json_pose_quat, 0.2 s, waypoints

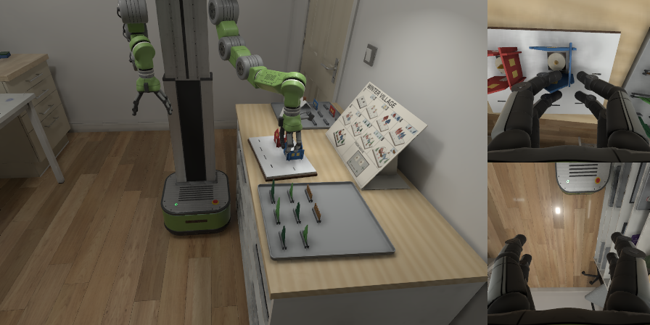R 367 -125 1006, 0 0 -100, 0 100 0, 126, tips 18 -74 147, 18 74 147, -18 74 147, -18 -74 147. L 600 428 939, 0 6 -100, 99 11 1, 22, tips 18 19 147, 18 -19 146, -18 -19 147, -18 19 146. Base. Camera 1531 128 1524, -82 10 -57, 11 99 3
{"right": {"position": [0.367, -0.125, 1.006], "rotation": [0.001, 0.000, -1.000, 0.001], "gripper": 0.126, "thumb": [0.018, -0.074, 0.147], "index": [0.018, 0.074, 0.147], "middle": [-0.018, 0.074, 0.147], "ring": [-0.018, -0.074, 0.147]}, "left": {"position": [0.600, 0.428, 0.939], "rotation": [0.021, -0.668, -0.743, -0.023], "gripper": 0.022, "thumb": [0.018, 0.019, 0.147], "index": [0.018, -0.019, 0.146], "middle": [-0.018, -0.019, 0.147], "ring": [-0.018, 0.019, 0.146]}, "base": [0.000, 0.000, 0.000]}

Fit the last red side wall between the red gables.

{"left": {"position": [0.596, 0.432, 0.982], "rotation": [0.017, -0.661, -0.749, -0.027], "index": [0.018, -0.019, 0.147], "middle": [-0.018, -0.018, 0.147]}}
